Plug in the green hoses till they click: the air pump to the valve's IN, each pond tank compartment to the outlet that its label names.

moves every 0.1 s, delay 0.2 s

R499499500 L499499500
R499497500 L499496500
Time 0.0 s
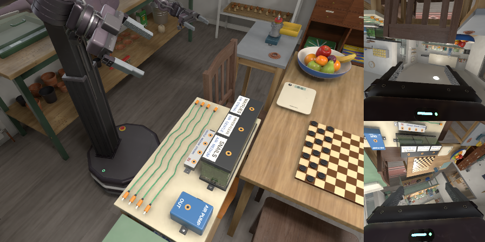C547 R477583383579561510513468594110e354567391 L526662588570515431570503571110e424590628

R498490500e500491500 L499489500e500491500
R498482500e500482500 L499482500e500483499
R499479500e500477500 L498479500e500480499
R499482500e500480500 L498482500e500483499
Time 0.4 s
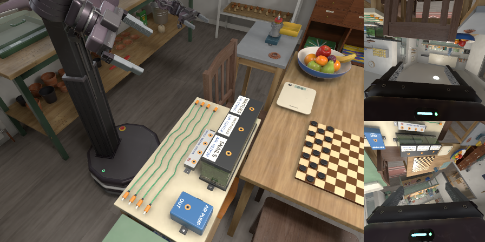C547 R477580383579561510513468594110e354566391 L526658588570515431570503571110e424588628

R498488500e500487500 L499488500e501490499
hold
R499500500
hold
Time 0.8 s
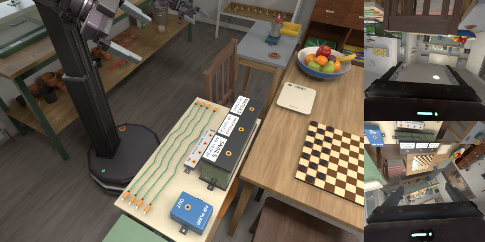C547 R477574383579561510513468594110e354557391 L526652588570515431570503571110e424581628

hold
hold
B501497497
B502488485
B504475468
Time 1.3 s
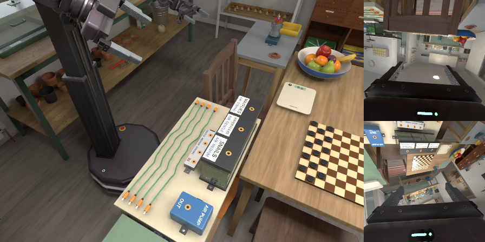C547 R477574383579561510513468594110e353558391 L526652587570515430570503571110e424581627

B506462452
B507453442
B507449436
B507449435
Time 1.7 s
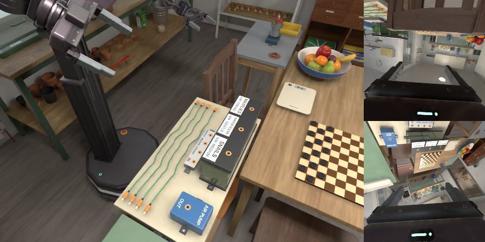C547 R460574358579561499526468591110e338557382 L535652554560515422579503561110e440580607

B507453441
B506462452
B504474467
B501488483
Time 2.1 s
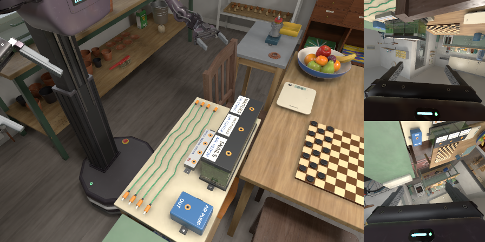C547 R430574326578561485541467585110e316558374 L540652506545515412589503546110e456581577

hold
hold
hold
hold
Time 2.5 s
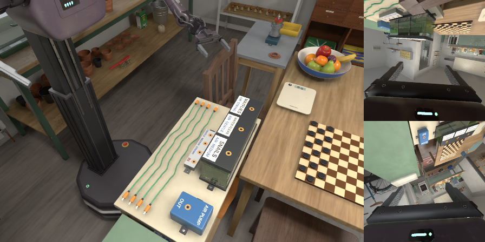C547 R425573324578561483544468584110e312558373 L540652500543515411590503544110e458581572

hold
hold
hold
hold
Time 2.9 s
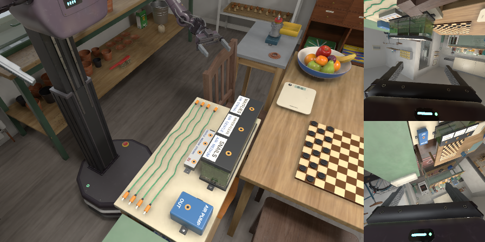C547 R426574323577561483544468584110e312558373 L541652500543515411590503544110e458581572

hold
R504503500499502500500 L501500500499498503500
R509509497499503501494 L503501497497495506494
R513513494498505501500 L504501496497493508500
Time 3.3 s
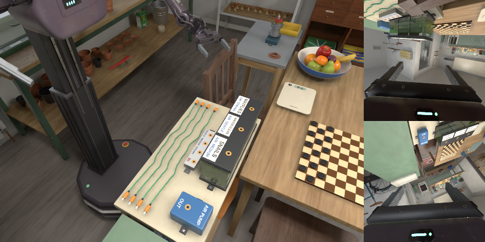C547 R426574324577561482545468584110e312557373 L541652500544515411589505545110e458581572

R516515493497506501488 L505500496497492510488
R519517494496507501500 L505499497497491512500
R521519496496508500493 L505501499497490514490
R522519498495509500500 L505500500498489514500
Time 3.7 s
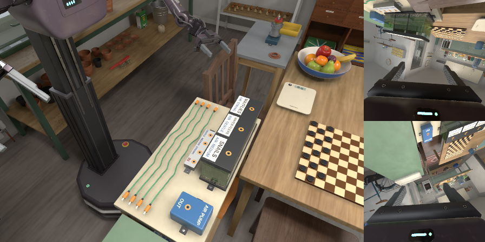C547 R434581321574561473552473581098e315555367 L543653498551519416581520554098e457581572

R522519499494509500493 L504500500500488514493
R521518501494508499500 L502500500501488514500
R520518502494508499492 L501500500502488513492
R519518504494508498500 L500501499504489513500
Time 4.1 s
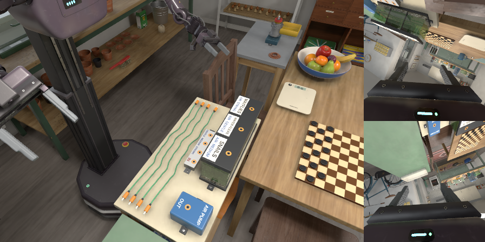C547 R444590320570559459563479575084e321553359 L545653498560530426564537567084e458575574

R519517506495508498493 L499501499506489513492
R517517507495509498500 L498501499506488512500
R515517508495509498492 L497502498507487511492e510485499
R513518509496508498500 L497501497507487510500e500496501
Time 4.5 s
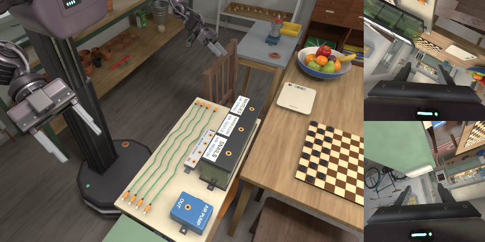C547 R453598322565553445571483568069e331552350 L545654497564548440543542580068e463566575

R512518510496508498492 L495500497507487510493e498503500
R510518510497509498500 L495500497507486510500
R509519510498509498492 L495500496507486509492
R509521510498509498500 L495500495506485508500
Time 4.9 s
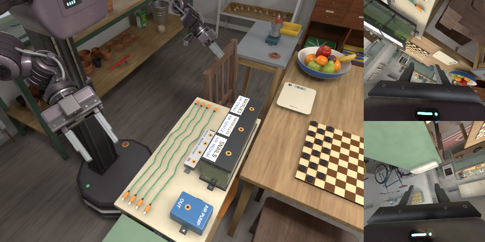C547 R459607326558548435579484559053e345554341 L544655495566564460519537591053e463565574

R508522510499509499492 L494501494505485508492
R507520510500508499500e542516490 L494501493505486507500
R507518509500508499500e539528495 L494501493504487506500
R507519508500508499492e530540501 L494502493503487506492
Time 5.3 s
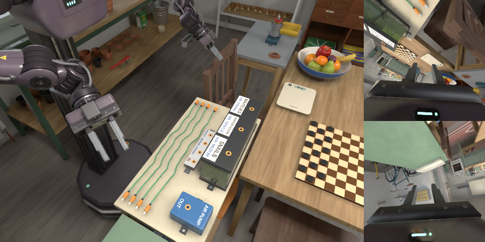C547 R463615330551546427585484550037e357557337 L542655493565573479497531595037e463572573

R506524508502509499500e521545507 L494505492503486506500
R507526507502510499500e520542511 L493506489503485506500
R507529507502512500500e521540513 L492508486503484507500
R509531507503512500500e522537515 L492511484504484507500
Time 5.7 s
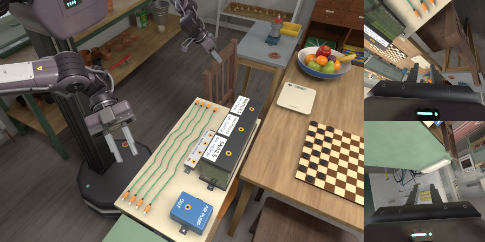C547 R467626334540547421591481536029e372577338 L540657489560580498471524593029e461595562

R510534506504513500500e525534517 L493514481504484506500
R510536505505514500500 L493518479504483506500
R510540504506515501500 L493523477505483506500
R509543502506516501500 L493526475506484505500
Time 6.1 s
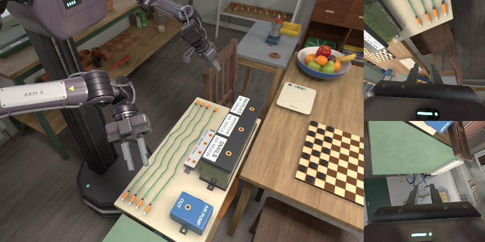C547 R472641336523552418597480515029e382593345 L537664480550585517447515584029e459614542

R507547501506516502500 L496528476506485503500
R504548499507516502500 L498531477506486501500
R499550499509515503500 L500533480506487500500
R495552500509515503500 L501533484506488500500
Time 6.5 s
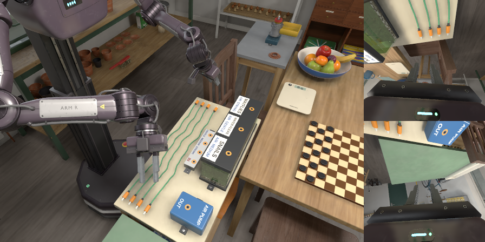C547 R476662336501560420598483489029e394604356 L535677469539585535428504570029e468617524

R491552501509514503500 L503533489506489499500
R488549503510513504500 L504531493505491498500
R486544505510511504500 L504526498504492497500
R486536507508509503500 L503521502503494497500
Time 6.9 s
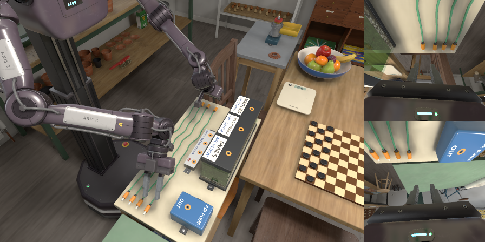C547 R473685336481570432593492465029e402610367 L537692463533580550418499557029e475615507

R487526507506507502500 L502514504502496498500
R490517507505505501500 L501508503501497499500
R494509504 L500504502501498499500
R496504501501501500500 L499503502
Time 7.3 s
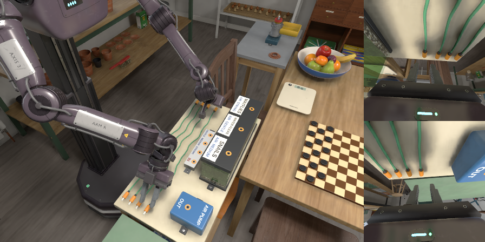C547 R468698339471576442589500454029e406613373 L539699464532577555413500550029e477613499

hold
R499499501
hold
hold
hold
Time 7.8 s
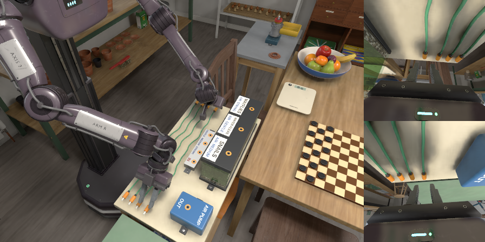C547 R467700339470577443589500453029e406613373 L539700464532577556413500550029e477613498

hold
R498498501 L498498501
hold
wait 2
R499505500500502500500 L499506500
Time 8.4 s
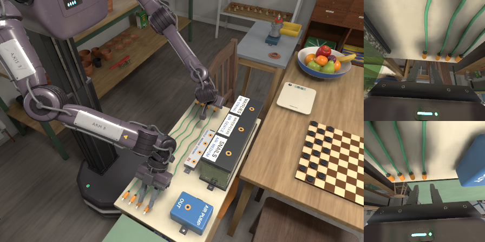C547 R467699339470577443589500453029e405613373 L539700464532577556413500550029e477613499

R500513500500504500500 L499513500
R500515500 L499515500
R500513500 L499514500
R499511501 L499510501
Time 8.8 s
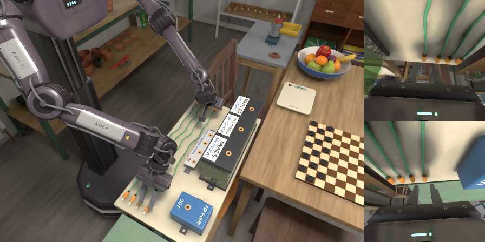C547 R467703339468577444587500450029e410612376 L539704464532577556413500550029e477612494

R499507501 L499506501
hold
L498500501
hold
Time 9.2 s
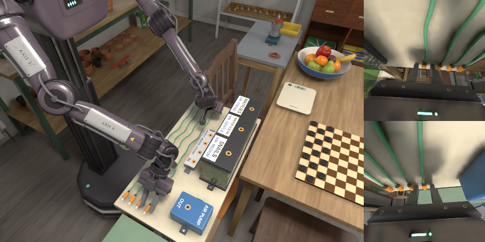C547 R467708339468577444587500450029e413611378 L539708464532577556413500550029e477611490

R498499501500500500471 L498499501500500500471
hold
hold
L499498501
hold
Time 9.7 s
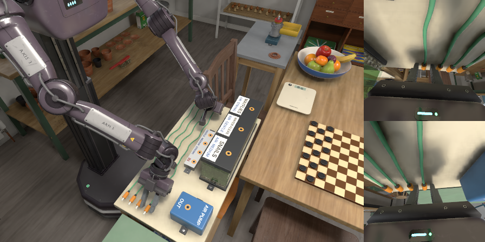C547 R467708339468577444587500450017e413611378 L539709464532577556413500550029e477611490

hold
L498498501499499500500
R499496503502501499500 L496495501497498502500
R500492503505502497500 L495491502494497503500
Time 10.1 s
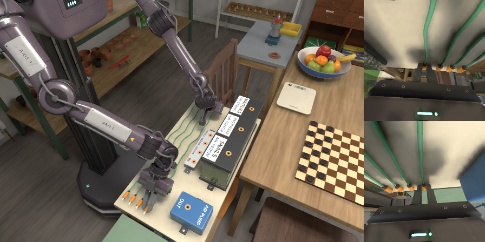C547 R467708339468577444587500450011e413611378 L539708464532577556413500550012e477611490

R501487503508503495500 L494486503491496504500
R502484503510503494500 L493481504489495505500
R502481504512504493500 L493477504487494506500
R503478503514505492500 L493475503485492507500
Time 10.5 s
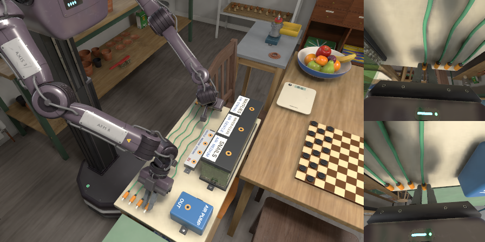C547 R468704340471583452585500448011e406613374 L537704465525584549411500545012e475615502

R503476502514506490500 L493474503485491507500
R503475501514507490500 L493474502485491506500
R503474500514507490500 L494474500485490504500
R504472499513508490500 L495473498485489504500
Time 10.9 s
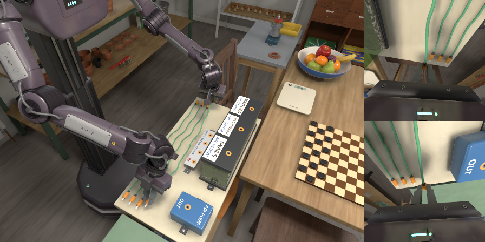C547 R470695341480594472581500441011e399617376 L534693466511595531406500534012e464621509

R504471497512509490500 L496474497486488503500
R505470495512510489500 L496476495487487502500
R505470493511511489500 L497479490488486502500
R507470490510513490500 L497481485490484501500
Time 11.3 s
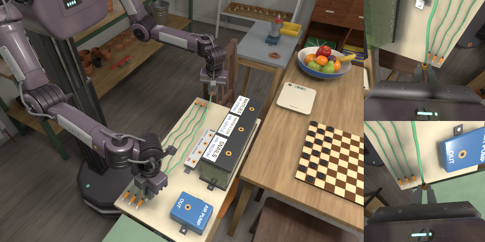C547 R472683340494600493573500431011e401620385 L532682465502599510402501517012e454625501

R510473487509514490500 L498484479491483500500
R513475486507514490500 L497489474492483500500
R516479485505515491500 L496494467493482499500
R520483485504515492500 L493498461494482498500
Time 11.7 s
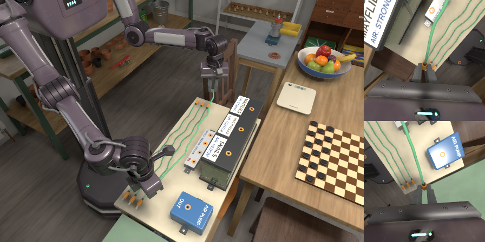C547 R475672336508599506560500420011e408619389 L531675458500600496400500496012e450625494

R524489487504515492500 L490502457493483498500
R527494490504516491500 L487504453491484497500
R528500495503515490500 L483505450489485495500
R528504500503514489500 L480505449488486494500
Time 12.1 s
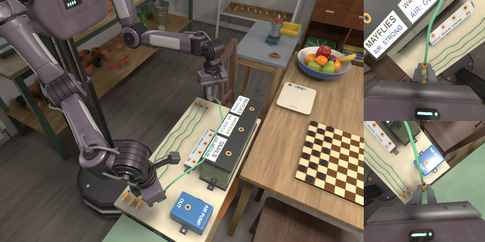C547 R486665328525596510538500407011e414615386 L528674439505599485406500467012e446625491

R527508505503513488500 L479506450487489493500
R524512509502512487500 L479507452485491492500
R519517512502511485500 L480509454484494490500
R513519513501509484500 L481512457484497489500
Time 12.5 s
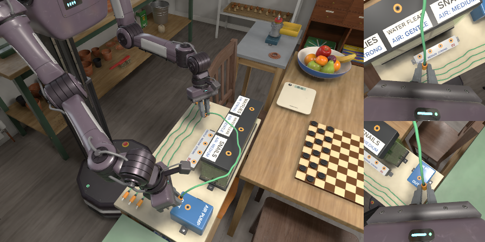C547 R498667328543590508517500402011e413616388 L519677416518593469414500449012e441626494

R507522513501508484500 L484517461484499489500
R502524512501506484500 L487520464484501489500
R499523510500504486500 L491523469486503490500
R497521507500503488500 L494524475488504492500
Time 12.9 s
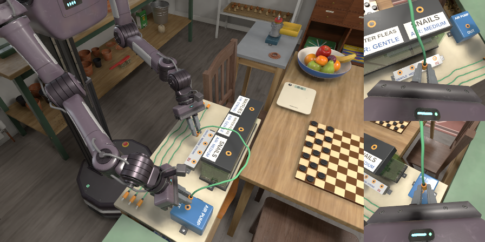C547 R504677333563578502504500400011e408620395 L511684397533580449417500445012e437627496

R496516505500502491500 L497520482491504494500
R496511503500501494500 L499514488494503496500
R497506502500500497500 L500508494496502498500
R497503502 L500504499
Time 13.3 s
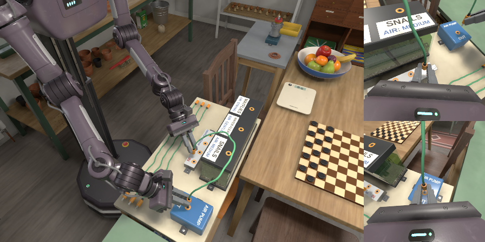C547 R503685335574567500500500400011e406622397 L509692387538567437414500448012e439626493

L500501501
R499500502
R500499501500500499500
hold
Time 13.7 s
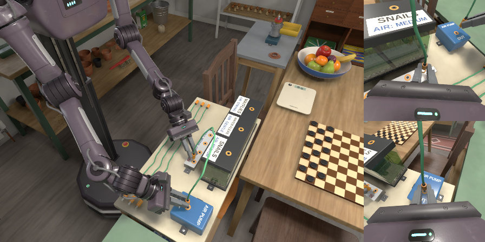C547 R502687335576565500500500400011e405622397 L509695385538564434413499450012e440626491

hold
hold
hold
R499498502
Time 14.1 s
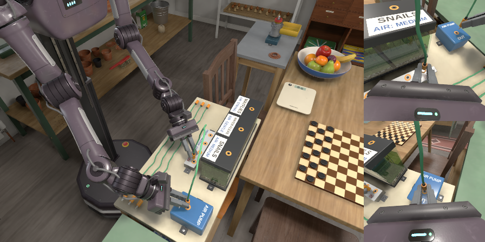C547 R502687335577564500500500400011e405622397 L509695385538565434413499450012e440626491

hold
R500499503 L500499502
R500499502
hold
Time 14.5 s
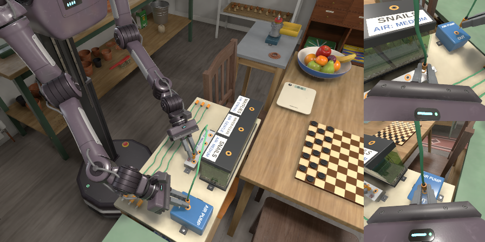C547 R502687335577564500500500400011e405622397 L509695385538565434413500450012e440626491

hold
hold
hold
R500506501 L500506500500501499500
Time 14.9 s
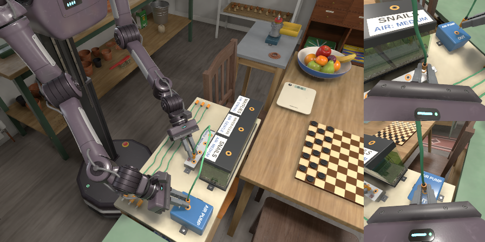C547 R502687335577564500500500400011e405622397 L509695385538565434413499450012e440626491

R500512502 L500511500
R500511502 L500510500
R500507501 L500507500
R499506501 L499507502
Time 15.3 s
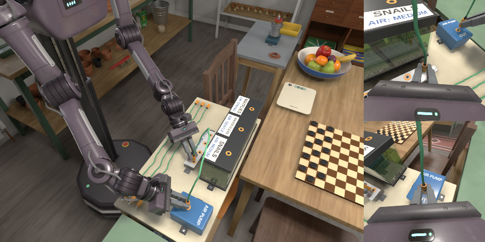C547 R503691336577564500500500400011e405621395 L510699385538564433413500451012e442625490

R498508502500500501500 L498510504501500501500
R498512502501500503500 L498514505503500502500
R498515502502500504500 L498518505504500503500
R497518502503500504500 L497521506505499504500
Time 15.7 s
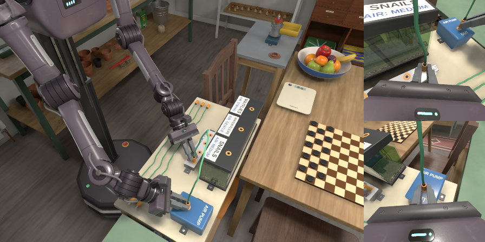C547 R503693335577564500500500400011e406621393 L510701385538564433413500451012e443625488

R497521503503500505500 L497524507506499504500
R497521503 L497525507506500504500
R497521503502501506500 L497525509e509499498
R497522503 L497526509507500505500e509499499
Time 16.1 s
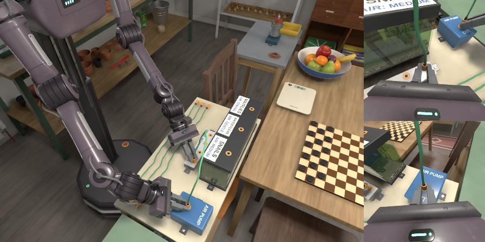C547 R503694335577564501500501400012e407619389 L510702385538564433413500450012e445624486

R497521503 L497525509507500505500
R497515503501500505500 L497518507505500503500
R498507502500500503500e500503510 L498509504502500501500
R499501502500500501500 L498502503501500500500
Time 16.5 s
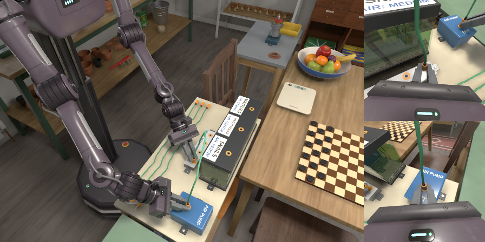C547 R503694335577564500500501400011e407620390 L510702385538564433413500451012e446624487

R499497502499500500500 L499497502501500500500
R499496501 L499496501500500500500
R499495501
hold
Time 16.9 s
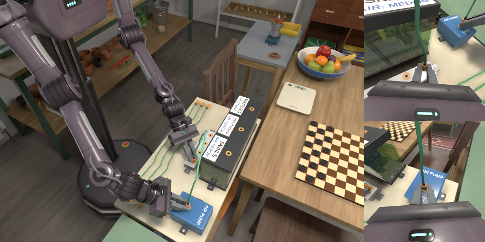C547 R503694335577564500500501400011e406621394 L510702385538565433413500451012e444625490

hold
R498498502 L499498502500500500500
hold
R498498502500500500500
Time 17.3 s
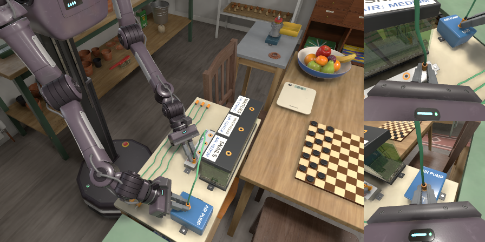C547 R503694335577564500500500400011e406621394 L510702385537565434413500451012e444625490

hold
R499498502
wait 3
R499498502499500499516 L499498502500500500516
hold
R499498502500500500500
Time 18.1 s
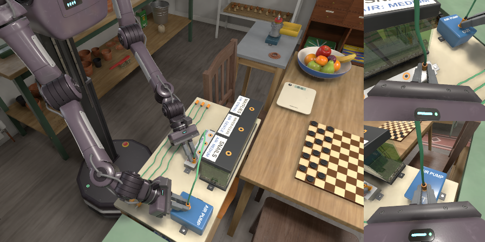C547 R503694335577564500500500400011e406621394 L510702385537565434413500451012e444625489

L499499502
hold
hold
R499499501 L499498502
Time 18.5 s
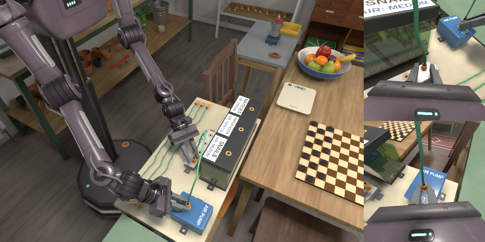C547 R503694335577564500500500400027e406621394 L510702385537565434413500451028e444625489

R498492500500500504500 L498489503502500501500
R495485501500499508500 L495481506506500503500
R492482503499498511500 L493474509510500505500
R489482505499497513500 L490472513512500507500
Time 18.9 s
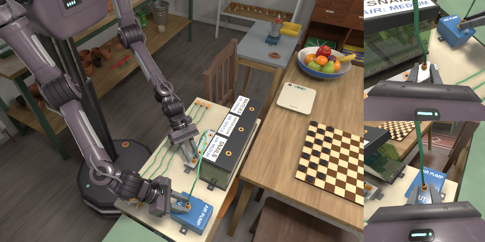C547 R502692335574567500500500400027e406621396 L509699386537567435413500451028e442626492

R485483505499497516500 L488473516514501509500
R480485506499496517500 L486478520516502510500
R475490507499494517500 L487484524517503509500
R470497507498493517500 L487491528517504509500
